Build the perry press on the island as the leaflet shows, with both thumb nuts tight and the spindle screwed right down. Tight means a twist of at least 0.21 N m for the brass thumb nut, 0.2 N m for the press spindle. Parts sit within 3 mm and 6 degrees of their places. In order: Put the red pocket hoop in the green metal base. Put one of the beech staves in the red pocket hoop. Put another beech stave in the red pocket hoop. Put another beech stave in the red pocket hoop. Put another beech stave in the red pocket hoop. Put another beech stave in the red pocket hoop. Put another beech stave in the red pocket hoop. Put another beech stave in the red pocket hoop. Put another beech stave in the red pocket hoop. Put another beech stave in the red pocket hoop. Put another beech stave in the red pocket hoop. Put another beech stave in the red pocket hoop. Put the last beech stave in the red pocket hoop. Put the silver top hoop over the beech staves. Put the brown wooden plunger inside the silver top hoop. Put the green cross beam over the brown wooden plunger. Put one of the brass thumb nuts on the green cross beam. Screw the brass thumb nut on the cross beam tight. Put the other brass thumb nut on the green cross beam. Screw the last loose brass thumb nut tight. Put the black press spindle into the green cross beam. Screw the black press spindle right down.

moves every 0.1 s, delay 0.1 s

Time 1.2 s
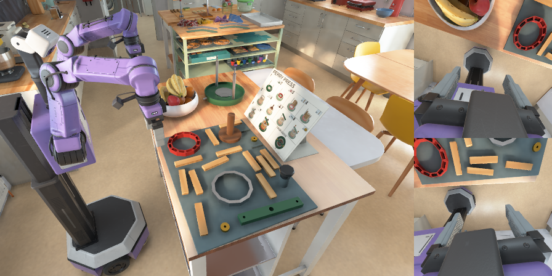C540 R452620399500600500546500411094e375579429 L416611504500600500546500411094e339585523

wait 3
Re500495502 Le498494501
R500501500e500491503 L500501500e496489502
Re499488504 Le495484502
Re499486504 Le495483502
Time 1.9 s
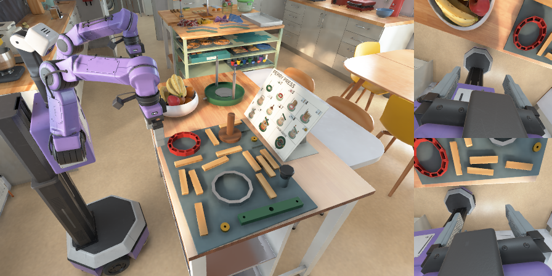C540 R452620399500600500546500411094e375578429 L416611504500600500546500411094e339583523

Re499484505 Le494481502
Re500482505 Le494478503
Re500479506 Le494475503
Re501478506 Le495474503
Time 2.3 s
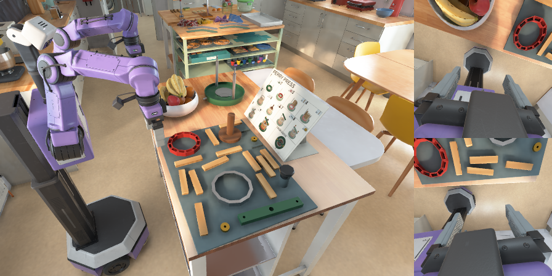C540 R452620399500600500546500411094e375573430 L416611504500600500546500411094e337577524

Re501476506 Le495473503
Re501476506 Le496472503
Re502475505 Le497472502
Re503475505 Le497472502
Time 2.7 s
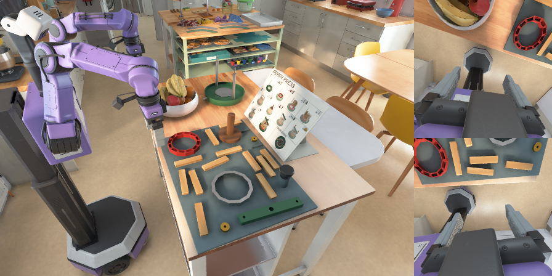C540 R452620399500600500546500411094e375566432 L416611504500600500546500411094e335568525

Re503475505 Le498472502
Re504475504 Le499472502
Re504475504 Le500473501
Re505475504 Le500473501
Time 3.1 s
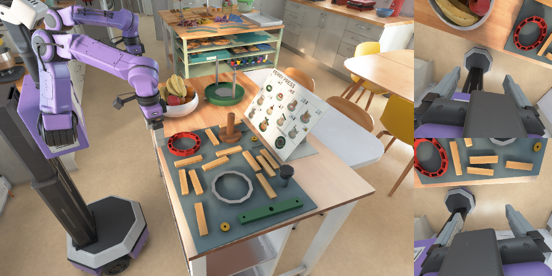C540 R452620399500600500546500411094e377557434 L416611504500600500546500411094e335559526

Re506475504 Le501473501
Re506475503 Le502473501
Re506475503 Le502474501
Re506478502 Le503477501
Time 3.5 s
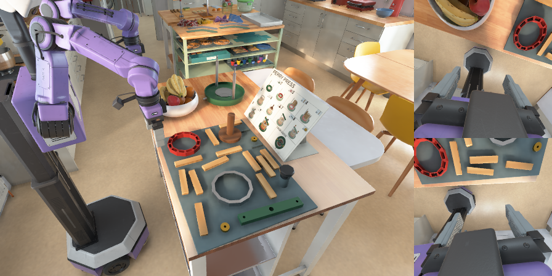C540 R452620399500600500546500411094e378549435 L416611504500600500546500411094e335550526

Re506481502 L500499500e503480500
R500499500e505484502 Le502484500
Re504487501 Le502487500
hold
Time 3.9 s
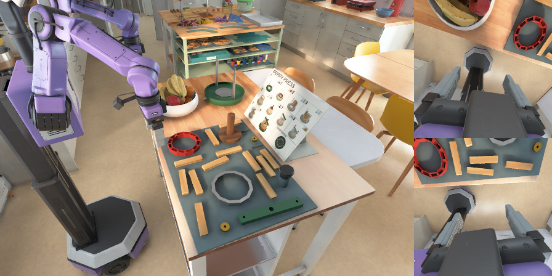C540 R452620399500600500546500411094e381542436 L416611504500600500545500411094e336542526

Re502493501 Le501493500
hold
hold
hold
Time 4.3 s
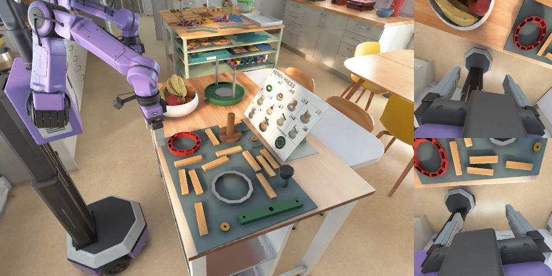C540 R452620399500600500546500411094e382539436 L416611504500600500546500411094e337540526

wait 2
L499500502500501501500
L496503504499504502500e502501510
L492508509498508504500e504503522
L487514514497513506500e506506536
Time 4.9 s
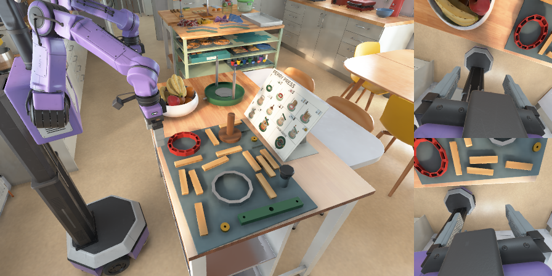C540 R452620399500600500546500411094e382539436 L415612505498600500543500410094e337540527

L483519520496517507500e508512548
L480523525495521508500e508518559
L479526530494524507500e507527567
L479529536494527505500e504536573
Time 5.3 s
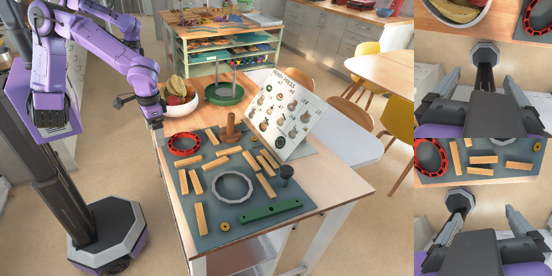C540 R452620399500600500546500411094e382539436 L409618511490599496524499403094e339543541

L480532541494528502500e499545576
L482534546494527499500e493553575
L484535549495525497500e486558571
L485535552497521495500e479562564
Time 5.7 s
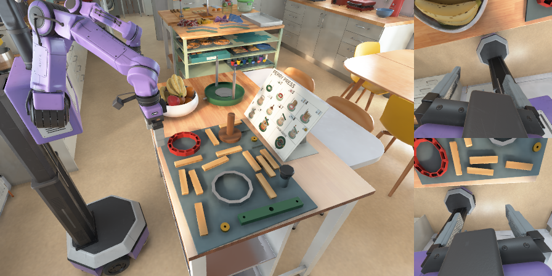C540 R453620399500600500546500411094e382539436 L403629525486599493493492401094e339556566

L485535554499518493500e472561555
L485534554501514492500e466558545
L485531552503511492500e463552535
L484527548504508493500e464545526
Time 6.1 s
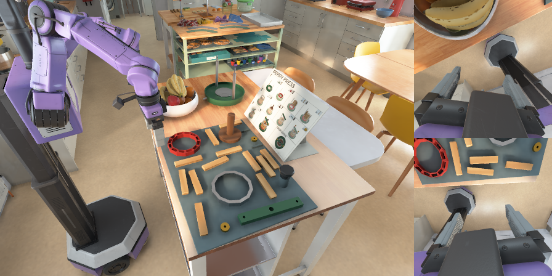C540 R453620399500600500546500411094e382539436 L398641543493600493471491405094e331577586

L485522541505505494500e468536518
L487517533505503496500e474526512
R500500500 L491512523504502498500e482517507
L495506513
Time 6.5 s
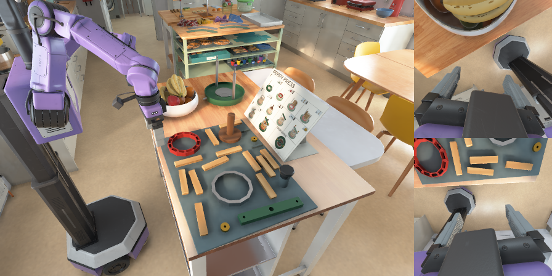C540 R452620399500600500546500411094e382539436 L393648557499600498465498406094e319591594

hold
L500500501501500500500
hold
hold
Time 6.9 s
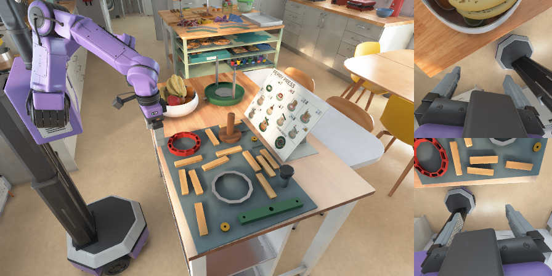C540 R452620399500600500546500411094e382539436 L393649559500600500464500407094e317593594

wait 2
R498503501500500501500
R495509504500499504500
R490517509500497509500e507500495
R485526514501496514500e512500491
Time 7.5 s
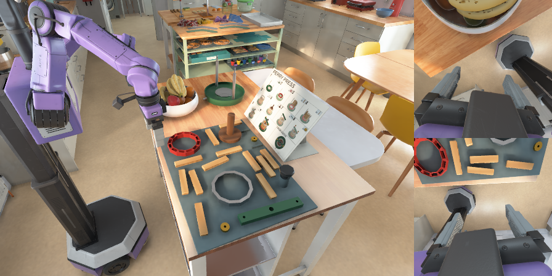C540 R452621400499600500546500411094e382539436 L393649559500600500464500407094e317593594

R478534520501494518500e516500487
R471541524500492522500e520502485
R463544528499489526500e523504483
R456544531499486529500e526507481
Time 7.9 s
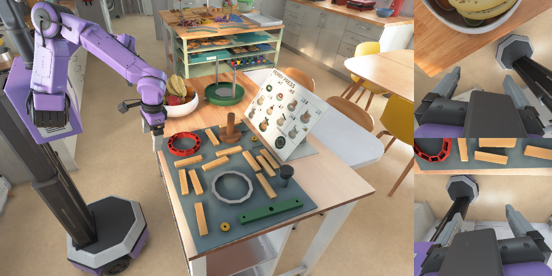C540 R445631405480598500550510414094e387539433 L393649559500600500464500407094e317592594

R451541532498483530500e529509478
R449536533497480529500e531511475
R448530532497477528500e532512473
R450523531497474525500e532515471
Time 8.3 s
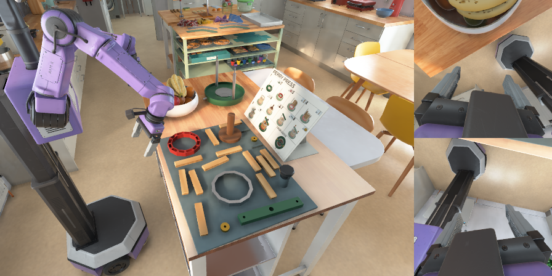C540 R430646416449586491559527424094e396542426 L393649559500600500464500407094e317593594

R454517530498471521500e532518469
R461511529499468515500e531520466
R470506529502467509500e529522465
R480503531504468502500e528525465
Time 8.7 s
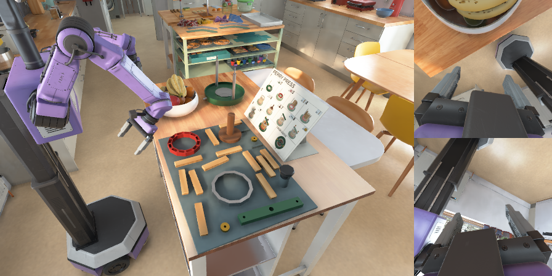C540 R414653426435569468572541444094e407548416 L393649559500600500464500407094e317592594

R491502535508471496500e528530466
R502504539512475491500e529536468
R511505544515480488500e530542470
R518505546518487486500e528545471
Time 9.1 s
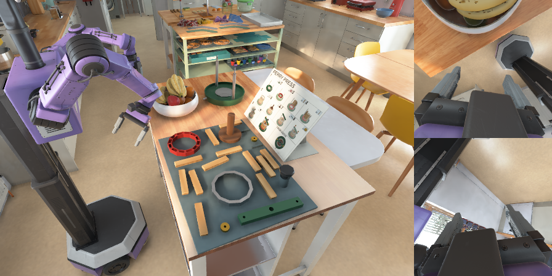C540 R409654438451573452587543476094e416557405 L393649559500600500464500407094e317592594

R524501546520493484500e524546471
R530497543521499483500e518544471
R534492538520504483500e513542471
R537488531519508483500e508539472
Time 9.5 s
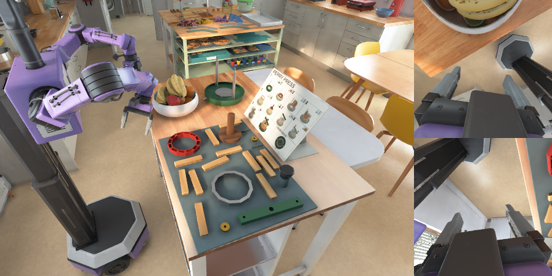C540 R417654453471589464595529495094e425572396 L393649559500600500464500407094e317592594

R539485524517511484500e505535473
R539483517516512485500e501530475
R537484510513513486500e499525478
R533485505511512488500e498522481
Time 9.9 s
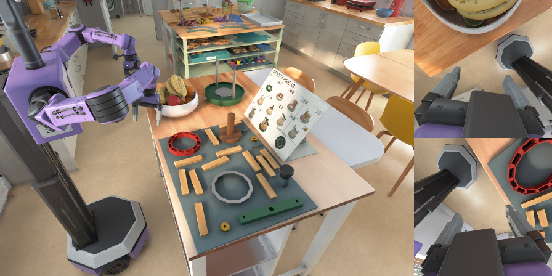C540 R429650462486598486599512489094e427584387 L393649559500600500464500407094e317592594

R528487502509511490500e497516484
R522489500506508493500e498512489
R515493499504506495500
R508496499
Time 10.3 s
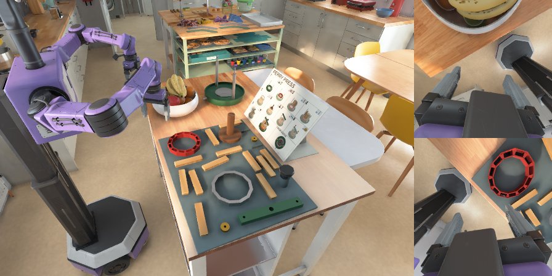C540 R440645463497600498597502477094e426590382 L393649559500600500464500407094e317592594

hold
hold
hold
R503508503500498500460
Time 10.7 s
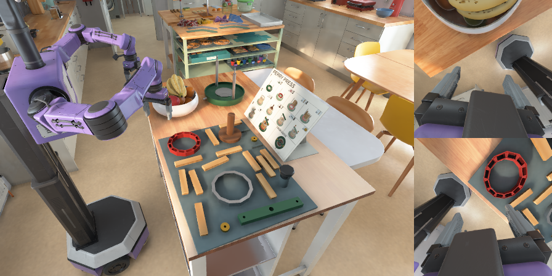C540 R442644463500600500597500474094e426591381 L393649559500600500464500407094e317592594

R506519505500496500460
R513537510500492500460
R517552513500490500473e511523515
R518563514501489499500e511528515
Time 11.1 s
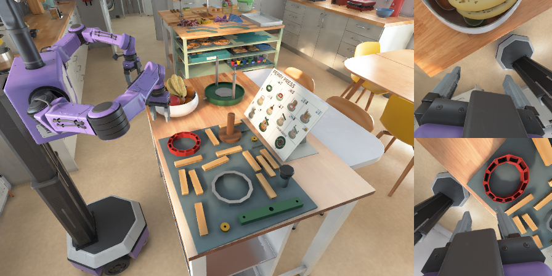C540 R444651465500600500598500480054e427592382 L393649559500600500464500407094e317592594

R514565511501491499500e509530513
R509554507
R503539503
R501521501
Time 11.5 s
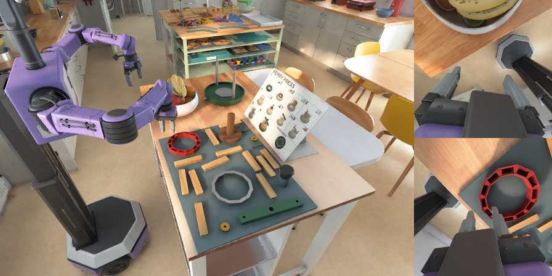C540 R449671469500600500599500489038e430601388 L393649559500600500464500407094e317593594

hold
hold
R500501500
hold
hold
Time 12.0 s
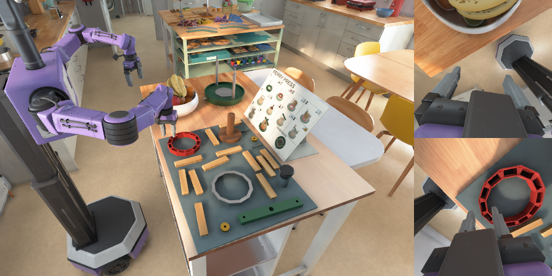C540 R449675469500600500599500489038e431603388 L393649559500600500464500407094e317593594

R500503499
R500508498
R501518498
R501527499
R501529500
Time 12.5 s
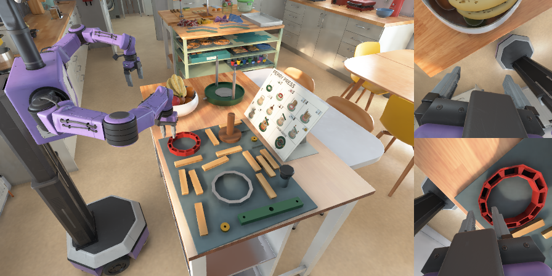C540 R449678468500600500599500489038e431604388 L393649559500600500464500407094e317593594

R500525500e501512504
R500515500500500500500e501508503
R499508500e500506501
hold
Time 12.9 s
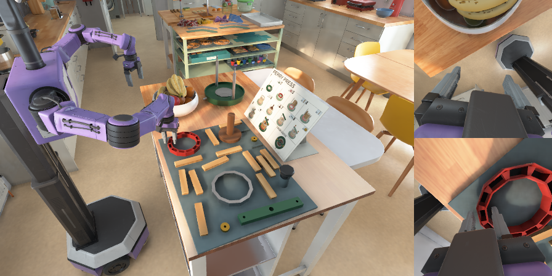C540 R449686468500600500599500489038e431608390 L393649559500600500464500407094e317593594

hold
hold
R500500500500500500462
hold
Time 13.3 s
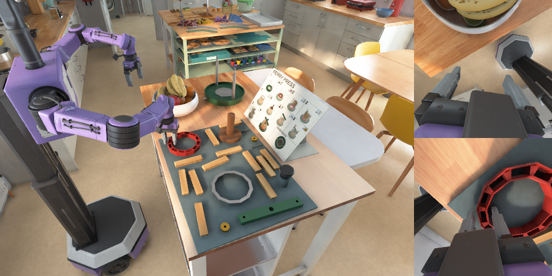C540 R449687468500600500599500489038e431608390 L393649559500600500464500407094e317592594

hold
hold
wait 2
R500492500
R501482500
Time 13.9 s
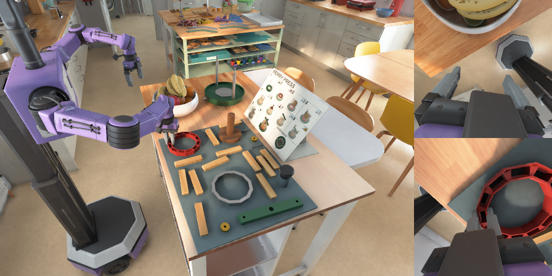C540 R449687468500600500599500489019e431608390 L393649559500600500464500407094e317592594

R504464500
R506449499e498482495 L499500500
R512436499
R517431498
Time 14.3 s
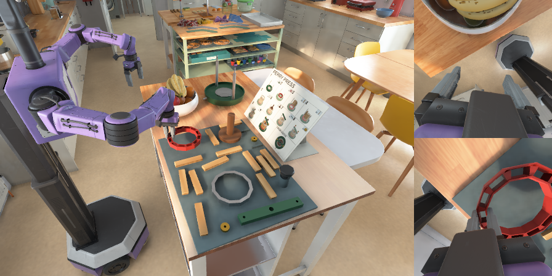C540 R450675468500600500599500489019e431604388 L393649559500600500464500407094e317592594

R521429498
R523429498e498474504
R524429498e498474507
R524430498e498475509
